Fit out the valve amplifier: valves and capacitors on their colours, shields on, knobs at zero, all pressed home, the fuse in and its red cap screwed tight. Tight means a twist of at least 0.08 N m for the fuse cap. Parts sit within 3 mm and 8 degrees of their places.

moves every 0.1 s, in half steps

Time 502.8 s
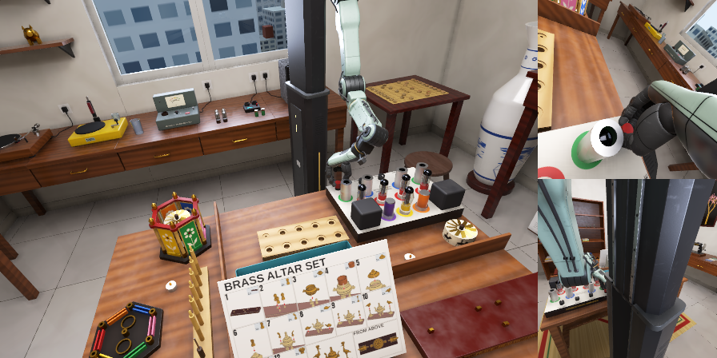C534 R554686497499600499417500555014t516539648i531568649m509575651r487549572e582612569

R506498506501506497500t507518495r500501497
Rr500501497
R501498502500500500500
Rr499501498
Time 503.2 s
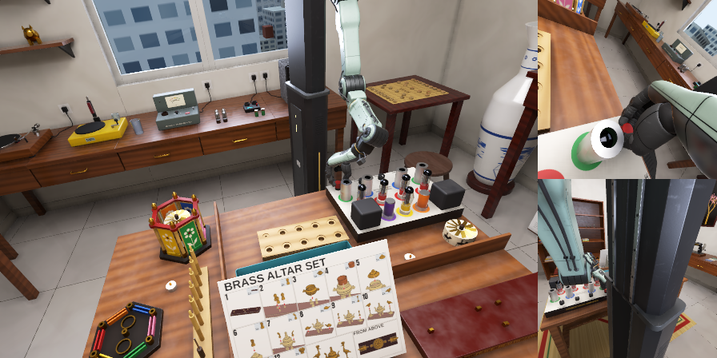C534 R554686497498600499417499556014t517538648i531568649m509575651r487550569e582611568

Rt508519494r499502499
hold
R501500502500500500500
hold
hold
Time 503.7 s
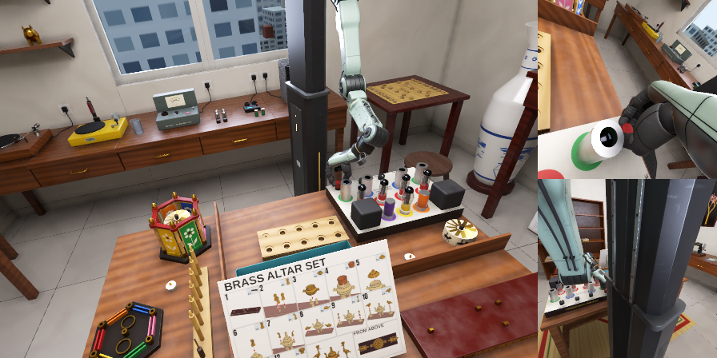C534 R554686497498600500417498556014t517538648i531568649m509575651r486552568e582611568

hold
hold
R502498504501496497500t505511497i499497499m499491496
R506498506500494496500t500501500i500499500m500499500
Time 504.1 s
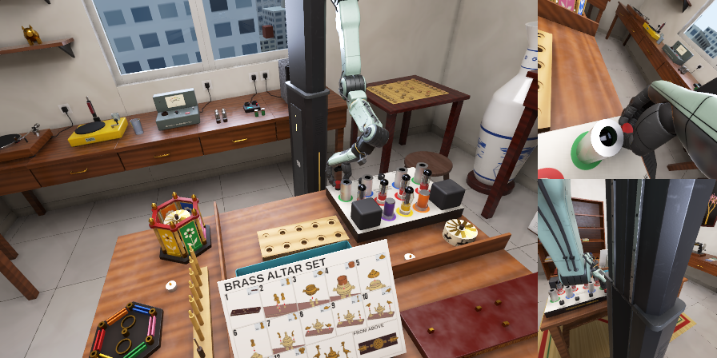C534 R554686497499600500416499554015t517538648i531568649m509575651r486552568e582611568

R506500506500494496500t500499500i500501500m500501500
R505500504501488497500
R504500503499458498500t500499499i499500499m500501499
R503500501499428498500i499500499
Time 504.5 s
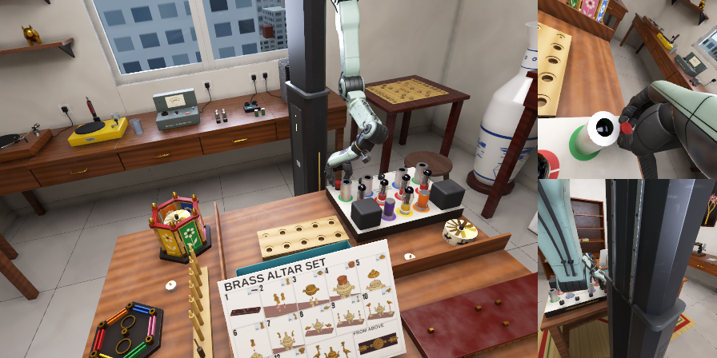C534 R555686498500600500406500534019t517536648i531572650m509576651r486552568e582614574

R501500502497414499500t500496500i499502499m500504500
R500500500497412499500t499496500
R501500497498414501500t500497500
R501500497498420501500t500500501
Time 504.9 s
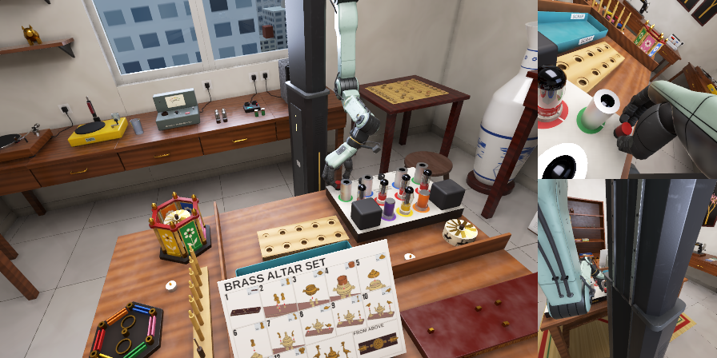C534 R555686498500600501404500471026t517533648i530574649m509580651r486552568e582620594

R502500499498426501500t500501500i500499500
R500498500496432500500
R500498500496438500500r500500501
R499498498497442499500
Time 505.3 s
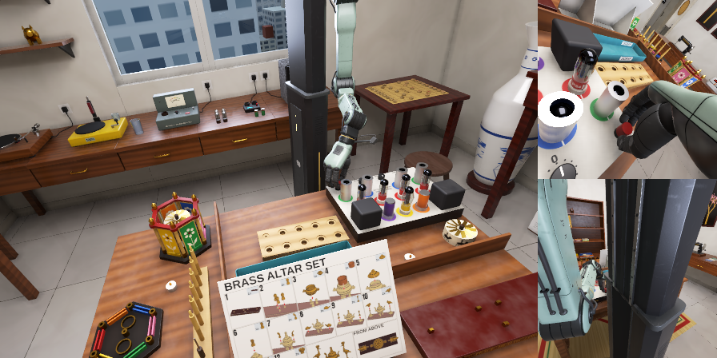C534 R555686498500600501429501429025t517534648i531574649m509580651r486552568e581622607

R499496498498458501500
R499496498496482502500
hold
Rt501500500i500503500r500498504
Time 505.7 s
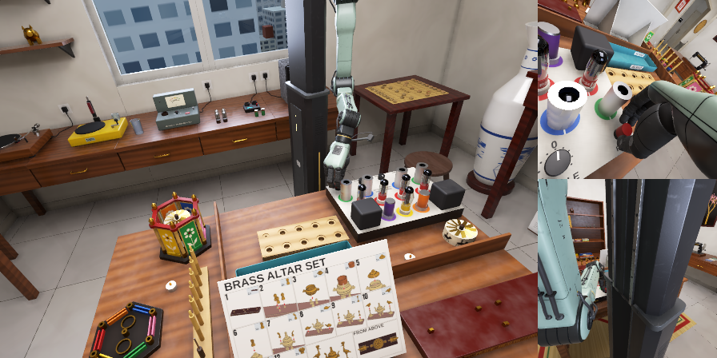C534 R555686497500600500439499421025t517534648i530574649m509580651r486552569e581622610

Rt502499501i500503501m499497499r501497509
Rt502503501i500499501m499494499r501497510
R500500500500504500500t502504500m499493499
R500500500502506499500t501506500i500495500m500494500
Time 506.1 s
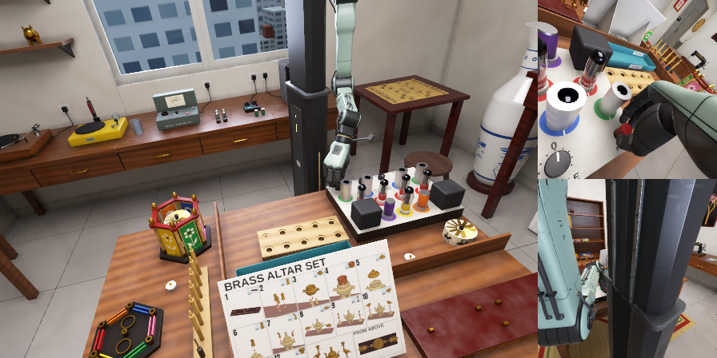C534 R555686498500600500438499422020t519535649i530574650m508574650r487548579e581622610

R500500500500508500500t501501500i500495500m500495500
R500500500500522500500i500495500m500500499
R500500500500540500500t501503499i500499499m500498499
R502500499500552500500t501511497i499497498m500495498r500500499
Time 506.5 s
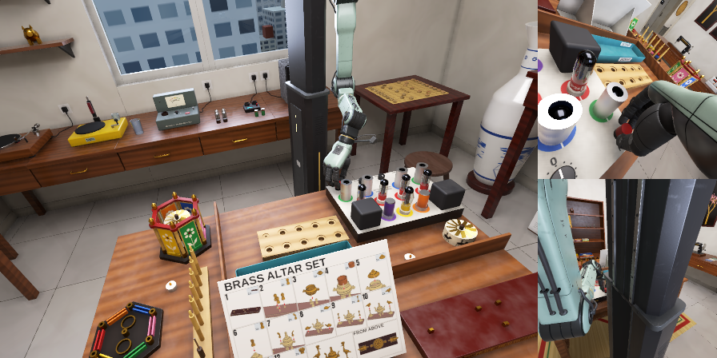C534 R555686498500600499422500438018t519535649i531571650m508573650r487548579e581622607

R501500502500560500500t502518495i499494497m499492497r500500496
R500500500502568499500t503522494i498491497m499489496
R500500500502574499500t504516496i499493498m499490496r500500496
R499500503502580499500t505514496i499495498r500500497
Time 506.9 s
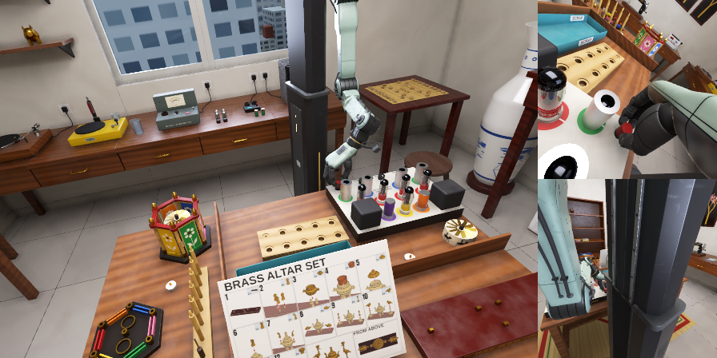C534 R555686497500600499401500487014t515539648i531569649m508574650r487548575e582620594

R501498502502584499500t507515496m499489496r500500497
R499498503502586499500t508517495i498494498m499488495r500500497
R500498504502586499500t510518494i498494498m499486494r500501497
R501498506504570498500r500501497
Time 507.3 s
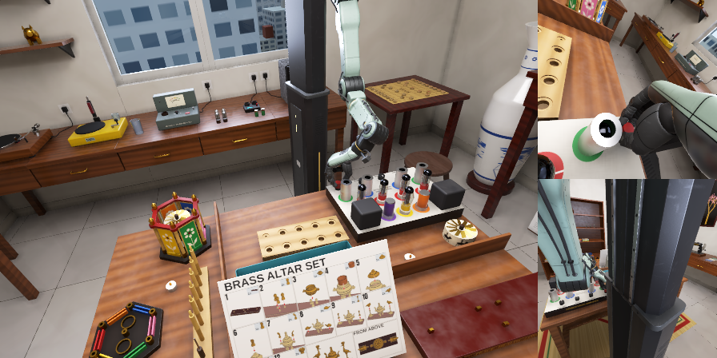C534 R555686496499600498412500548012t518541648i531566648m508577651r487549571e582614574

R501498511504536498500t508517495i498497499m499483493r500501497
Ri499499500m499484493
R505498513m499482493r499501498
Rt503518494i499497498m499485494r499502499
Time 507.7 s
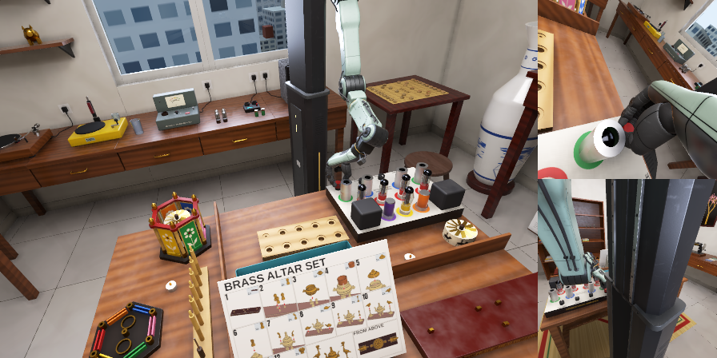C534 R554686496499600499417500555012t518540648i531565648m509577651r486550568e582611568

R502498504500500500500
hold
hold
hold
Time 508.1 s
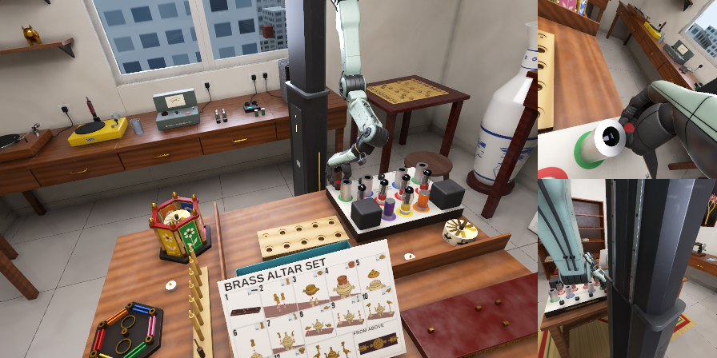C534 R554686496499600499416499555012t517541648i530565648m509577651r486551568e582611568

R501498502500500500500
hold
hold
hold
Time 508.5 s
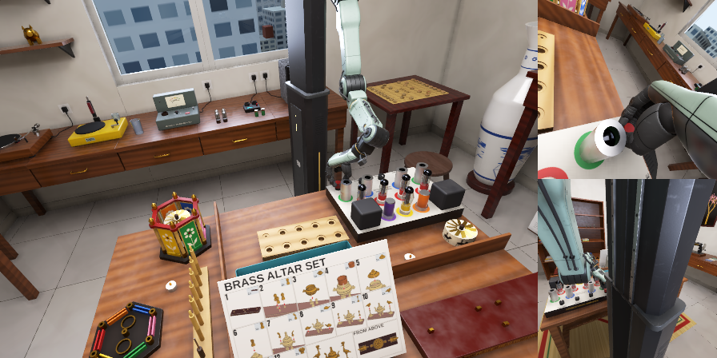C534 R554686496498600499416499555012t517541648i530565647m509577651r486551568e582611567

R501500502500500500500
Rt506517495i499498500r500500499
R501498502
hold
Rt505515495m499487495
Rt502506498i500499499m500494498
Rt500499500i500501500m500501500
hold
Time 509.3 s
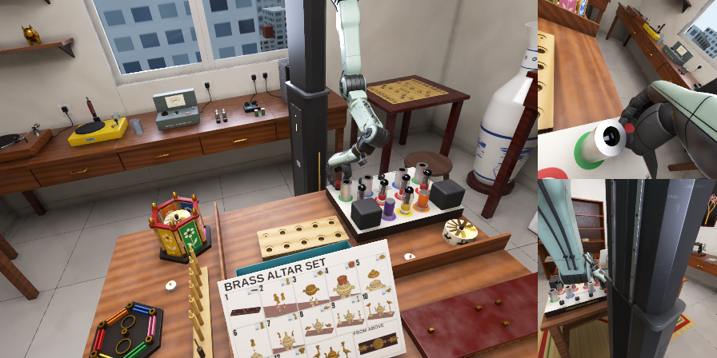C534 R554686496498600500416498555014t517539648i530566648m509578652r486551567e582611567

Ri500502500m500501500
Rt500499500
Rt500498500i500503500m500502500
Rt501494500i500509501m500505499r500499503
Rt502492500i500515501r500499506
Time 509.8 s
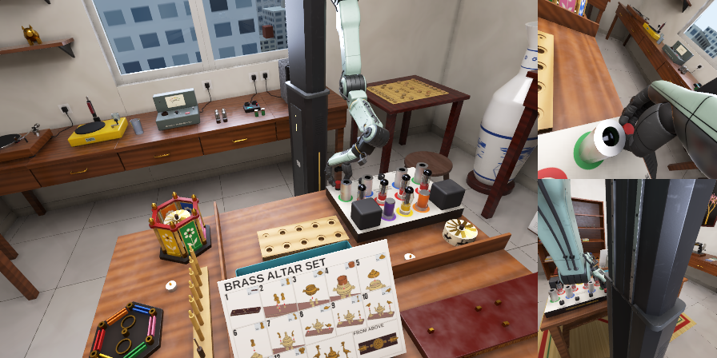C534 R554686496498600500417499555023t517535648i531572649m509582651r486551569e582611567

Rt502494500i500515501m500502498r500499507
Ri500507501m499499499r500499507
Rt501499501r501499506
Rr501499505
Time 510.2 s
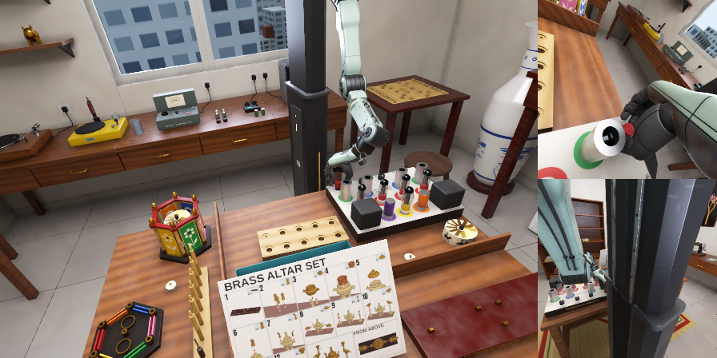C534 R554686496498600500416499555033t519530648i531583650m508582650r486549577e582611567

Ri500499500
Rr500499502
hold
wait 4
R501492506499496498500
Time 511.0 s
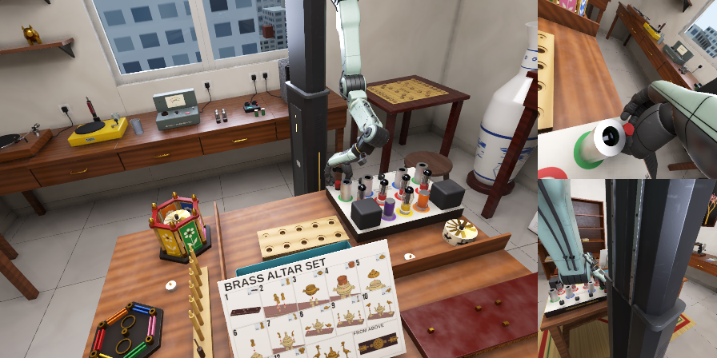C534 R554686496499600499416499554033t519530649i531582650m508582650r487548580e582611567

R502482512500490496500
R500470509501480497500
R500456504500472500500
R500442504500468500500
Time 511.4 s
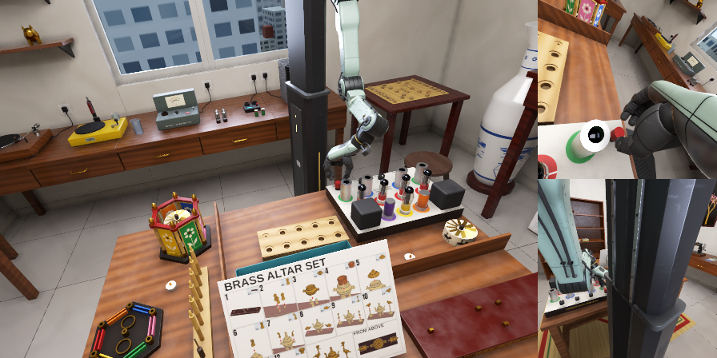C534 R555677498500600499408501539033t519530649i531582650m508582650r487548580e582614575

R498432510500466500500
R495426516501464502500
R495422521501464502500
R495424525500464500500
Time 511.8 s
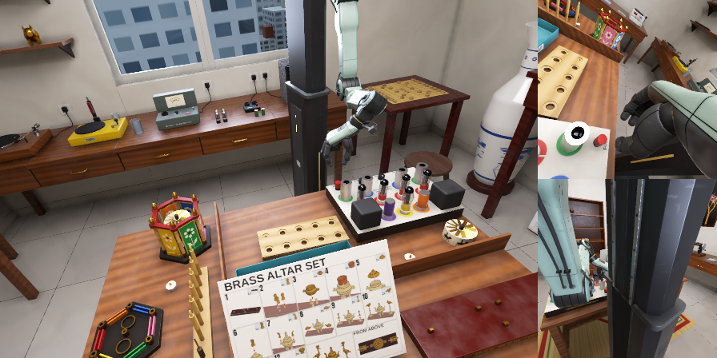C534 R554660502500600499401500513033t519530649i531582650m508582650r487548580e582618586

R493430526500464500500
R493438524501464502500
R493450522501466502500
R497466515500470500500
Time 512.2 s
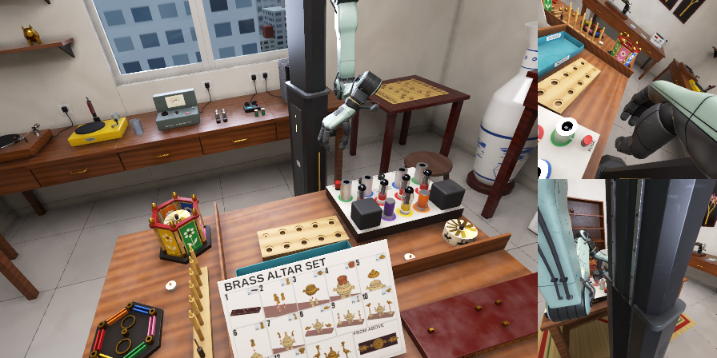C534 R553648507500600499401500486033t519530649i531582650m508582650r487548580e581621596

R498480510500478500500
R498490505500488500500
hold
hold
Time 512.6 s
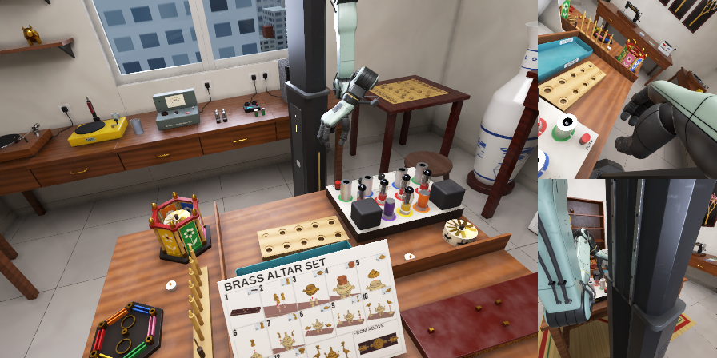C534 R552646508500600499402500478033t519530649i531582650m508582650r487548580e581621599

hold
hold
hold
hold
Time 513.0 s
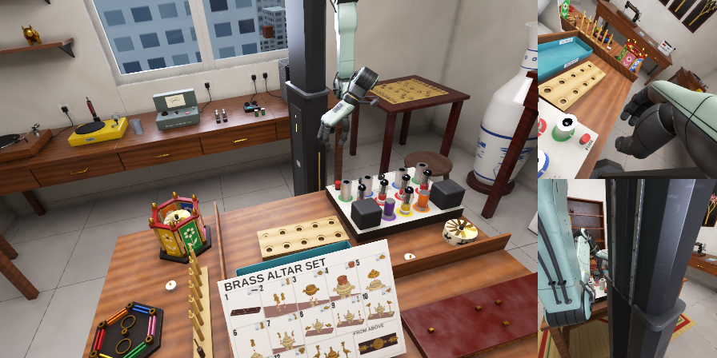C534 R552646508500600499402500478033t519530649i531582650m508582650r487548580e581621599

hold
hold
hold
hold
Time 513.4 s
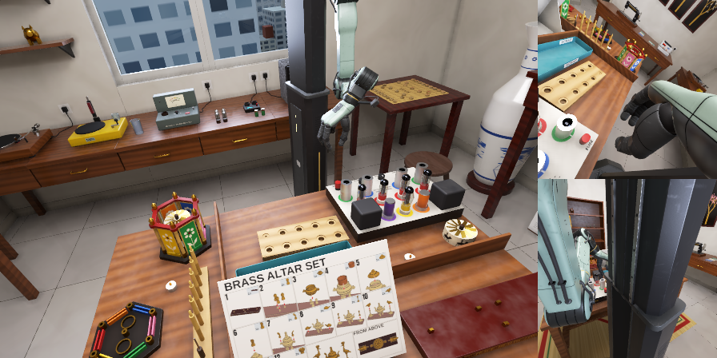C534 R552646508500600499402500478033t519530649i531582650m508582650r487548580e581621599

done
